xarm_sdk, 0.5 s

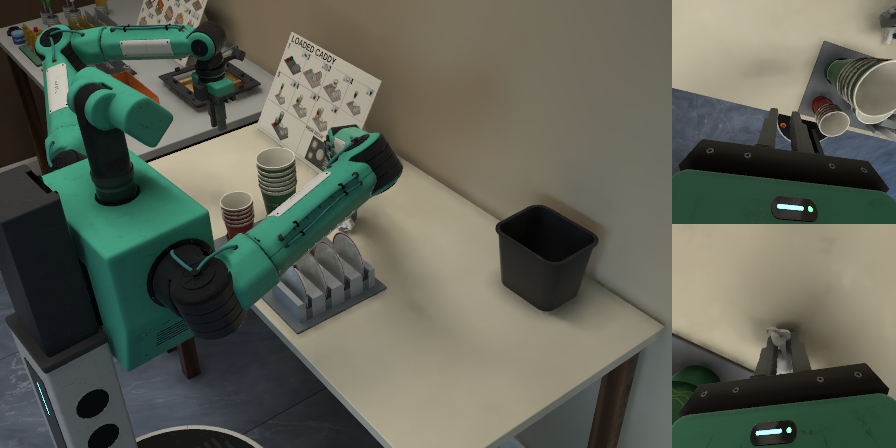R 643 70 24, 0 0 -100, 64 -77 0, 18. L 448 304 262, 0 0 -100, 1 -100 0, 18. Camera -394 -1207 1191, 50 64 -59, 77 -64 -5
right.set_servo_cartesian([642.7, 70.3, 24.4, 179.9, 0.3, 39.7])
right.set_gripper_position(139)
left.set_servo_cartesian([448.5, 304.4, 261.8, 180.0, 0.3, 0.6])
left.set_gripper_position(137)

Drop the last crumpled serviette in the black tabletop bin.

right.set_servo_cartesian([650.5, 45.6, 83.3, 179.9, 0.4, 39.7])
right.set_gripper_position(0)
left.set_servo_cartesian([448.4, 304.2, 261.9, 180.0, 0.3, 0.6])
